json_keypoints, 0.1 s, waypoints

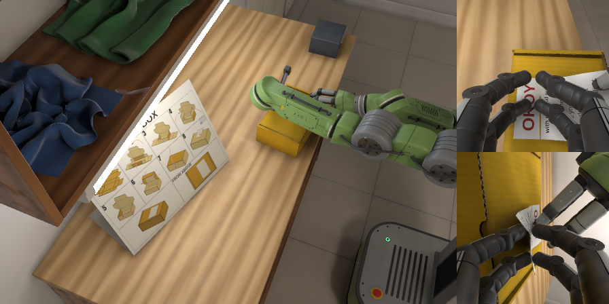R 597 -82 969, 92 1 -40, 40 -6 92, 5, tips 18 -14 144, 18 7 143, -18 7 143, -18 -9 144. L 677 -99 964, -8 -71 -70, -99 13 -1, 4, tips 18 10 147, 18 -10 146, -18 -9 146, -18 10 147. Base. Camera 488 885 1999, 22 -55 -81, -93 -38 0
{"right": {"points": [487.3, -83.0, 1017.1, 592.4, -80.9, 957.8, 602.3, -82.3, 980.6], "thumb": [18.2, -14.1, 144.5], "index": [18.4, 6.8, 143.2], "middle": [-18.4, 6.7, 143.3], "ring": [-18.4, -8.5, 144.3]}, "left": {"points": [687.5, -14.2, 1048.4, 665.7, -97.3, 963.8, 689.2, -100.4, 964.1], "thumb": [18.4, 10.0, 146.7], "index": [18.4, -9.8, 146.5], "middle": [-18.4, -8.7, 146.2], "ring": [-18.4, 9.5, 146.7]}, "base": [0.0, 0.0, 0.000]}

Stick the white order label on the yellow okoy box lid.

{"right": {"points": [487.4, -83.2, 1019.1, 591.4, -80.7, 957.4, 603.4, -82.5, 985.0], "thumb": [18.2, -15.4, 144.5], "index": [18.4, 10.2, 145.1], "middle": [-18.4, 9.1, 144.7], "ring": [-18.4, -10.1, 144.9]}, "left": {"points": [687.7, -14.5, 1036.4, 664.2, -96.8, 951.5, 687.6, -100.1, 951.5], "index": [18.4, -10.0, 146.6], "middle": [-18.4, -17.7, 149.2], "ring": [-18.4, 9.4, 147.9]}, "base": [0.4, -0.2, 0.000]}
